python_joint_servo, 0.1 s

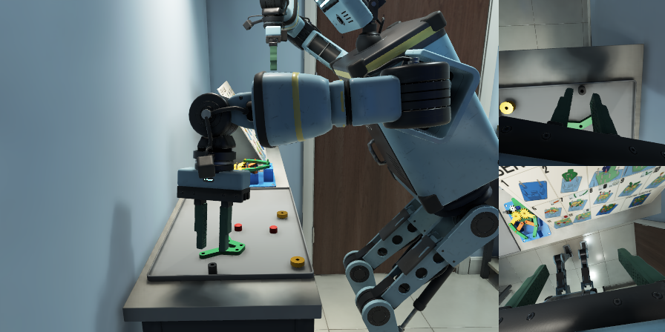R joints 159 40 -88 107 -53 105 -107, 397 -169 1146, 0 0 -100, 0 -100 0, 110. L joints 141 74 -116 85 85 -84 87, 506 585 884, 5 19 -98, 97 -24 0, 29. Torso joints 355. Base. Camera 406 1185 1181, 6 -96 -27, -100 -5 -3
right.servo_j([2.769, 0.694, -1.537, 1.873, -0.932, 1.833, -1.867])
right.gripper.move(0.110)
left.servo_j([2.463, 1.286, -2.024, 1.476, 1.477, -1.459, 1.515])
left.gripper.move(0.029)
torso.move(0.355)
base.move(0.000, 0.000, 0.000)

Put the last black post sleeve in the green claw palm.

left.servo_j([2.437, 1.290, -2.027, 1.479, 1.463, -1.427, 1.523])
